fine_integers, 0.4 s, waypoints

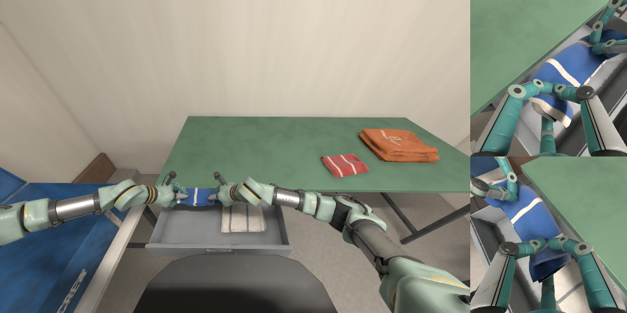R 498 85 883, 41 58 -71, 50 -79 -36, 7, tips 0 -13 144, 10 2 143, -11 5 144. L 500 220 883, 49 -49 -72, -35 -87 35, 5, tips 0 10 144, 6 4 139, -11 -10 144. Base. Head 0 42. Camera 110 2 1464, 74 0 -67, 0 -100 0
49835,8467,88274,-24470,-5330,-7639,709,0,-1282,14405,969,250,14277,-1085,466,14361,50046,21974,88347,25372,-3198,8114,509,0,964,14398,648,377,13942,-1052,-999,14442,0,0,0,14,7331

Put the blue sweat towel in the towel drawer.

48649,11687,86066,-25214,-5344,-7111,2617,0,1354,12631,-2112,-1237,11543,2226,-1264,11523,48770,25463,86039,26294,-2583,7584,2628,0,-1654,12529,-2054,1176,11750,2033,1207,11483,-4,13,2,18,7331
